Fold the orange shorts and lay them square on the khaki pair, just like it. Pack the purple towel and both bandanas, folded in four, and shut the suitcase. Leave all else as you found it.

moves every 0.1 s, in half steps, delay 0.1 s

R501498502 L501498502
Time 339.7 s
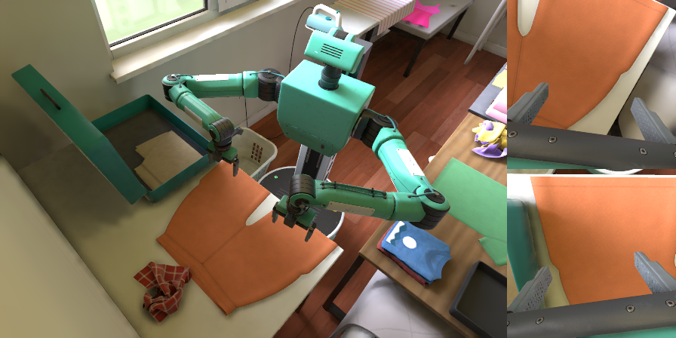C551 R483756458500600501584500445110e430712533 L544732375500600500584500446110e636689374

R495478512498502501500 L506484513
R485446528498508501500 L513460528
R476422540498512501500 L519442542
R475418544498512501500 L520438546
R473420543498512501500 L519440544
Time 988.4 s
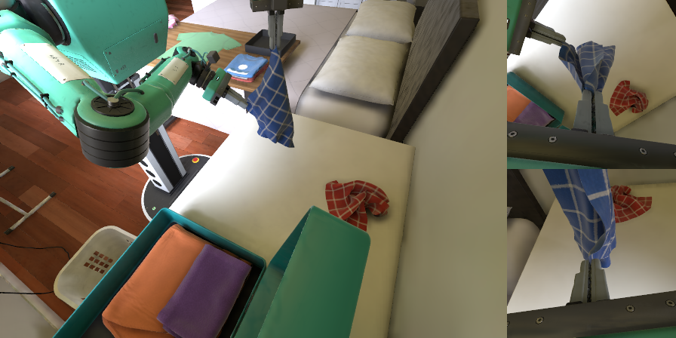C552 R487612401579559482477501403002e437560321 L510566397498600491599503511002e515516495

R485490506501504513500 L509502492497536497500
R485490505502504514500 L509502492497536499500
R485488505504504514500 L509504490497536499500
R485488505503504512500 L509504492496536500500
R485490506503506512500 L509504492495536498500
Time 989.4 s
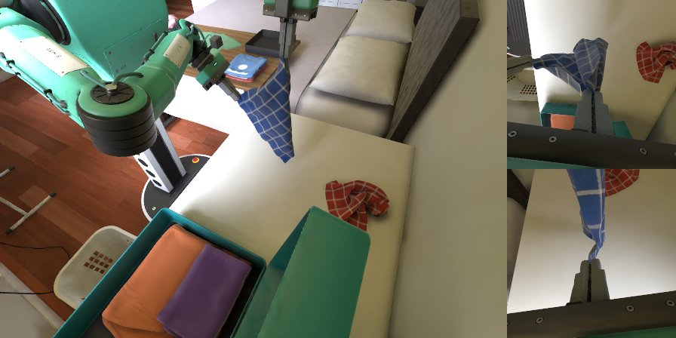C552 R481606404561577479468499405002e440557324 L516570393493599486584498446002e517524493

R490482507499506513500e510486507 L508514492490538498500
R492482506502506514500e510472507 L508514492490538498500
R492482506502506514500e510466509 L507514490489538496500
R490482507502506514500e509468505 L505514491489538496500
R489482505500504515500e508468509 L506514493489538496500
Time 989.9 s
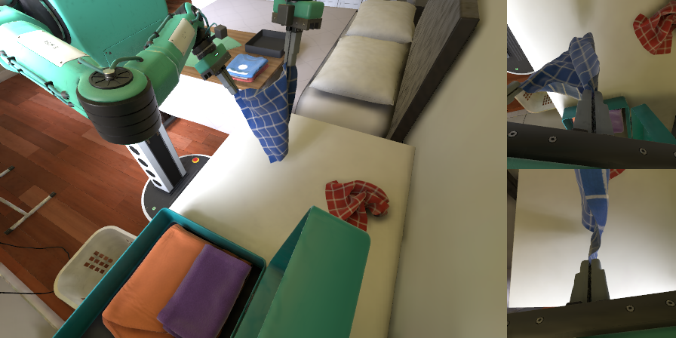C552 R479602406549584477464496407002e443552327 L519574390490597480560490421002e518530494

R489482505502504514500e506468508 L508514492490538498500
R489480505502506514500e506470508 L508514492488538499500
R490482507502506514500e506470508 L505514491488538497500e501516497
R490482507502506514500e506468508 L506514493489538496500e501526493
R490480507502506514500e506466508 L506512493489538496500e500528491
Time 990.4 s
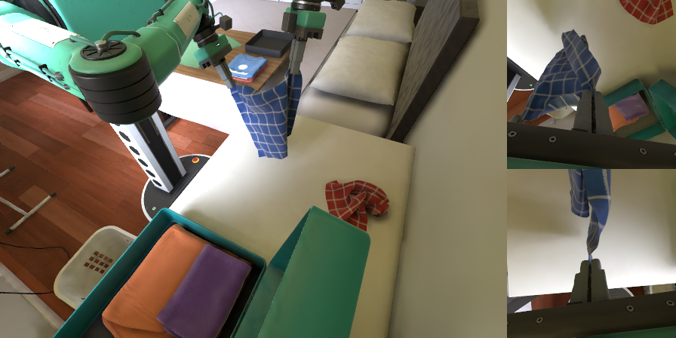C552 R477598407536590477460492409002e445543329 L521579388484595475529480406002e518535494

R489480505500506515500e503470507 L506516493490540498500e503528488
R489482505499506513500e504470509 L506514493489540496500e503522488
R489482505502506514500e502474504 L506514493489538496500e503524486
R489480505502506514500e501472502 L505514491489538496500e502520484
R489480505502504514500e501472506 L505514491490538498500
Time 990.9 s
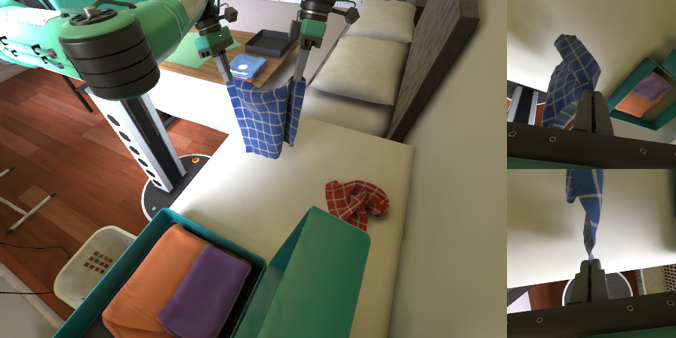C552 R475593409524594476457488411002e447535332 L523582387479594473498472404002e519541493

R490480507502504514500e501472506 L506514493489538496500
R490480507502506514500e501476506 L507516495489538496500
R490480507501506513500e501474506 L506512493489538496500
R491486504500504509500e501482506 L502508495493526499500
R494494501500502504500e500490504
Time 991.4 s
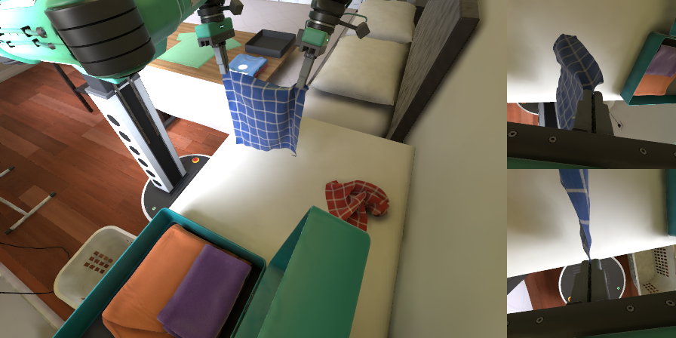C552 R473588411509597477455484412002e447527334 L526587385471592473462463415002e518545489

R496498500e499500498
hold
hold
hold
L497498499
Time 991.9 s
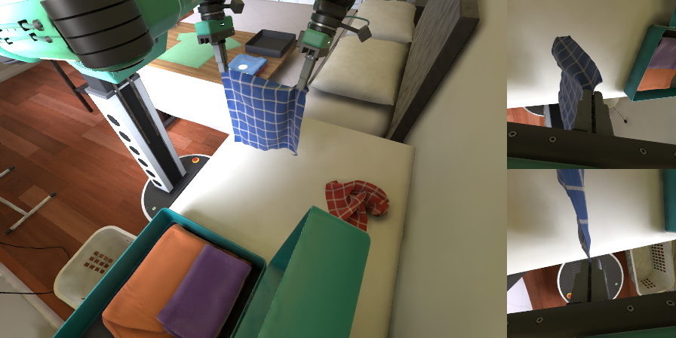C552 R472587411507597477454483413002e447526334 L526587385470592473458462418002e518546489

R497500499 L497498497
hold
hold
R497498499
hold
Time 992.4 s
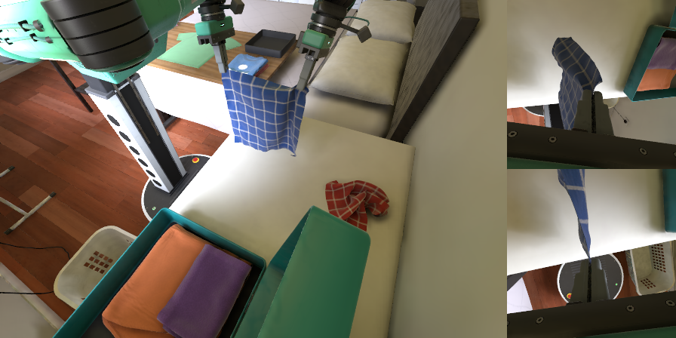C552 R473588411507597477454483413002e447526334 L526587384470592473458462418002e518546488

hold
hold
hold
hold
hold
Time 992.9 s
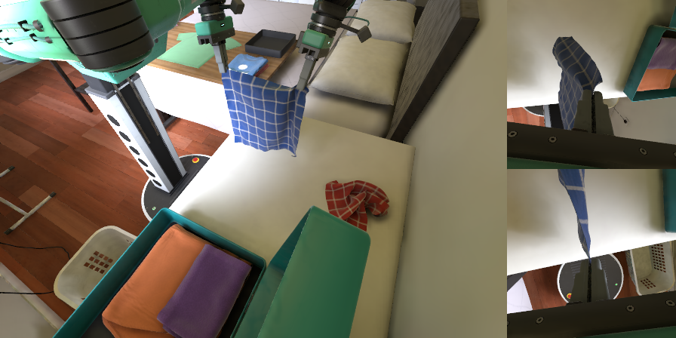C552 R473588411507597477454483413002e447526334 L526587384470592473458462418002e518546488

hold
hold
hold
R502504514 L504504514504496498500
R508510529 L514510527506492499500
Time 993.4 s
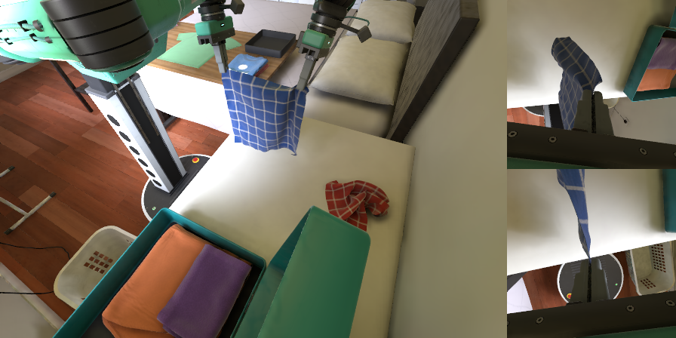C552 R473588411507597477454483413002e447526334 L526587384470592473458462417002e518546488

R512514538 L520512535506490499500
R514512537 L520512535506490499500
R512512536 L517512534508490499500
R511512535 L515512530509490500500
R511512535 L516512532509490500500e500494515
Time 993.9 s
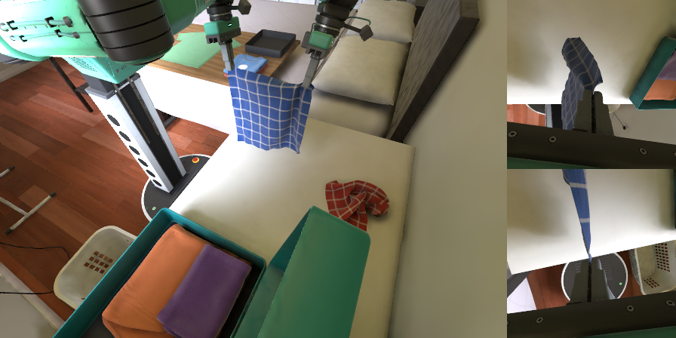C552 R476591421507597477454482413002e452528343 L531591393473593477466468412002e519547494

R512512536 L517512534508490499500
R512512536 L517510534508490499500
R510512533 L515510530508490499500
R504508520 L510506518
R499502507 L502502504502498499500
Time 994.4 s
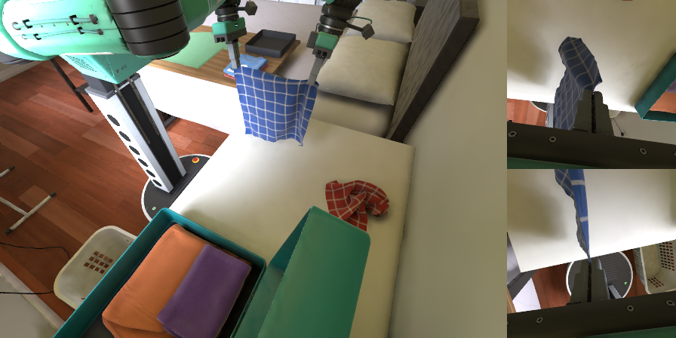C552 R480595430507597477454482413002e456531352 L536595402475595481474475407002e518546499

hold
hold
hold
hold
hold
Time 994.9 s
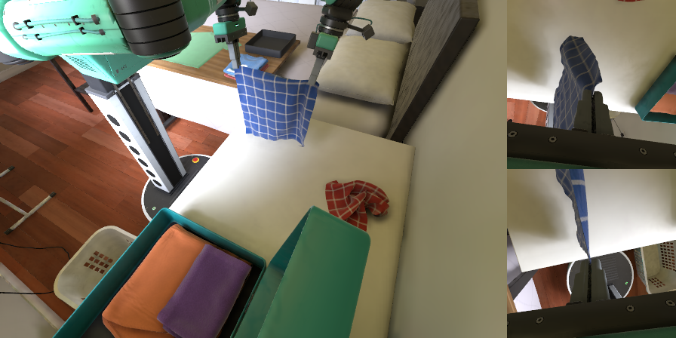C552 R480595430507597477454483413002e456531353 L537595402475595481474475407002e518546499

hold
hold
hold
hold
hold
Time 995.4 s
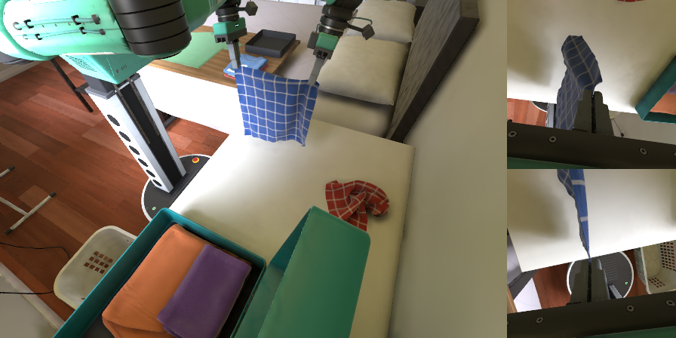C552 R480595430507597477454483413002e456531353 L537595402475595481474475407002e518546499

hold
hold
hold
hold
hold
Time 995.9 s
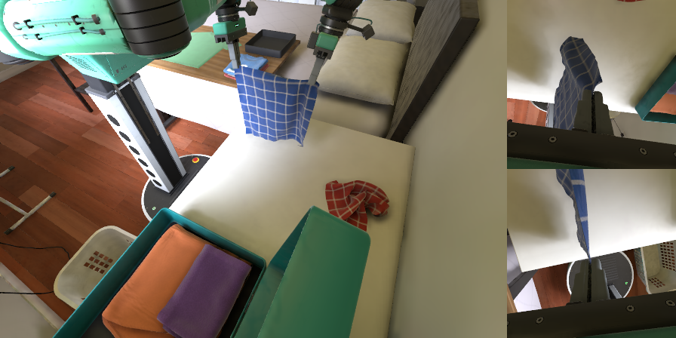C552 R480595430507597477454483413002e456531353 L537595402475595481474475407002e518546499

hold
hold
hold
R498500501 L498500501504488498500
R499502503 L499502503506474499500
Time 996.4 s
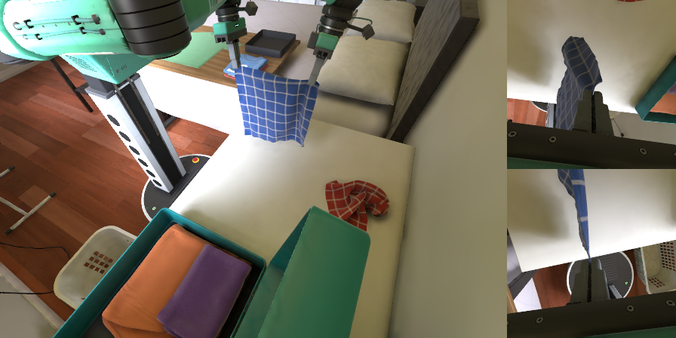C552 R480595430507597477454483413002e456531353 L537595402475595481474475407002e518546499

R500502504500498500500 L500502504508468499500
R498502505 L500502504509468500500
R497502503 L500502504509468500500
R499502503 L501502502508468499500e500490500
R500502504 L501502502510468498500
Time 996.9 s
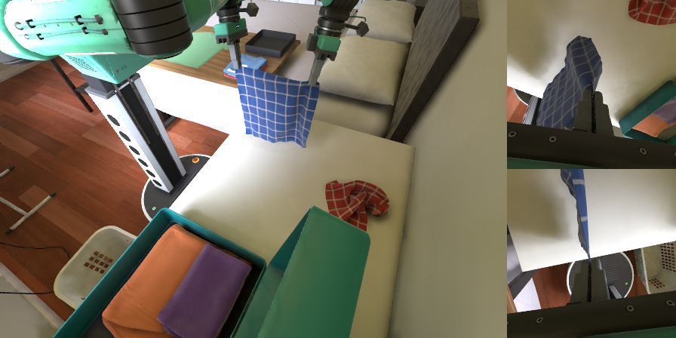C552 R481596431508597477455483412002e456532354 L537596403480596482502482402002e518546501

R498504505 L499502503510468498500
R497504503 L500502504508468499500
R499502503 L502502504508470499500
L501500502504482500500
L497498499502494499500
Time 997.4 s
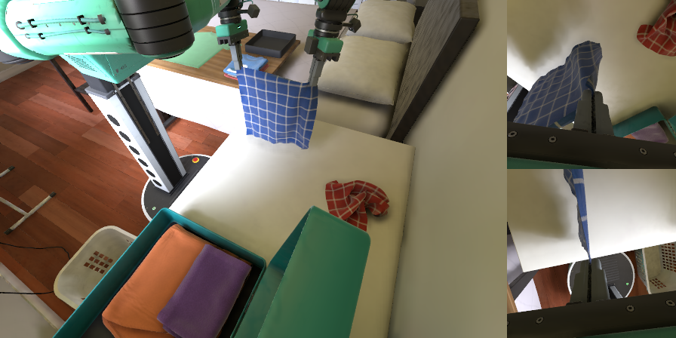C552 R482597432508597477455482412002e457533355 L538597404485598485529490405002e518543501

L497498499
hold
hold
hold
hold
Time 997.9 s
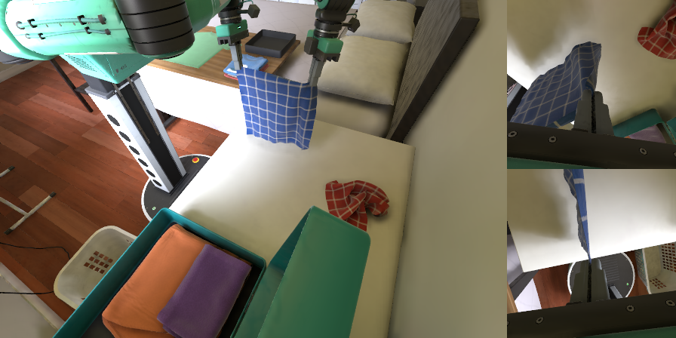C552 R482597432508597477455483412002e457533355 L538597404485598485530490405002e518543501

hold
hold
hold
hold
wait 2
R493512499 L498510495
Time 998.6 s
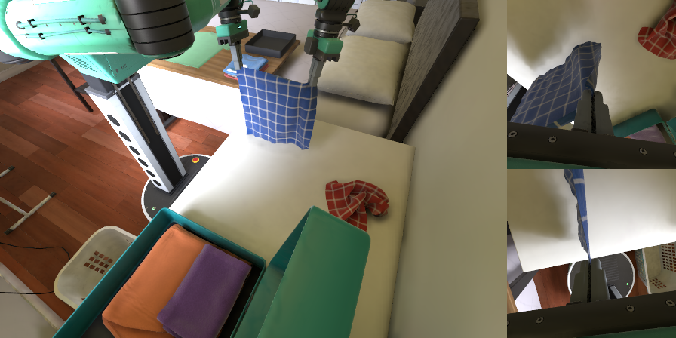C552 R482597432508597477455483412002e457533355 L538597404485598485530490405002e518543501

R492524497 L497524493
R491532495 L496532491
R492530492 L495528489
R486522482 L489520481
R479516472500502500500 L483514470e501508471
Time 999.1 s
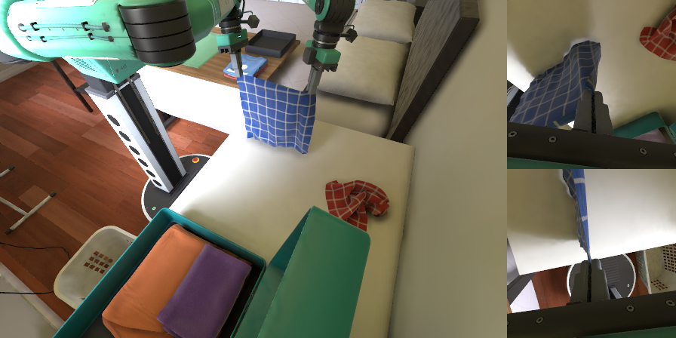C552 R481604431508597477455482412002e457536355 L537604403485598486530491405002e518546500

R476510465 L480510463e500502470
R476510465 L479508461
R477510467 L480508463
R477510467e486498467 L480510465
R476510465 L482510464e497508469
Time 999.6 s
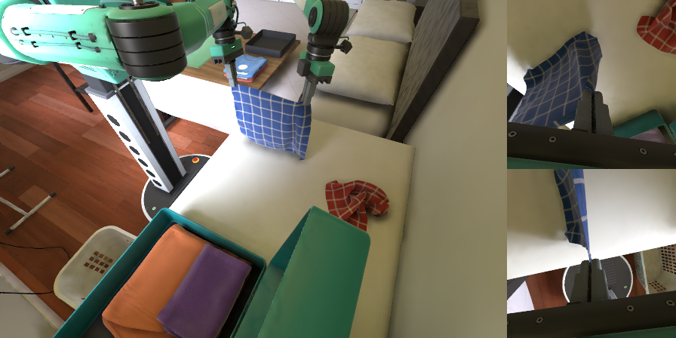C552 R476607422508597476454483413002e454538347 L532607394485598486530491405002e518548493

R476510465 L481510462e497506462
R475512463 L478510459497504499500e496508460
R472520460 L474518457496508500500e495518459
R474520457 L476518454496512500500e493516459
R474520457 L476518454496512500500e492516458
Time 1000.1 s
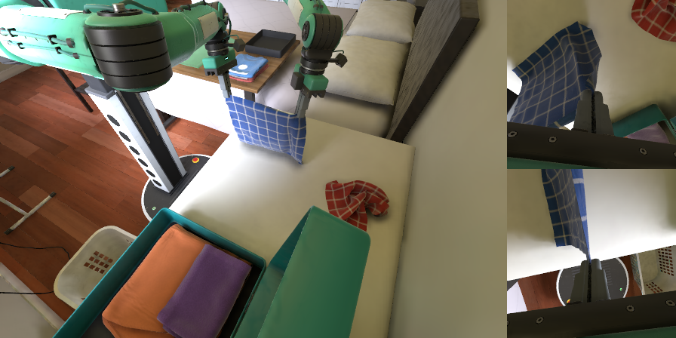C552 R471611412508597476454483413002e450537338 L527611384484598485527489404002e518550484

R472520456 L476518456496512500500e492518456
R473518457 L476518456496512500500e491514458
R473518457 L476518456496514500500
R473522457 L474520457496514500500
R473530457 L474530457496516500500
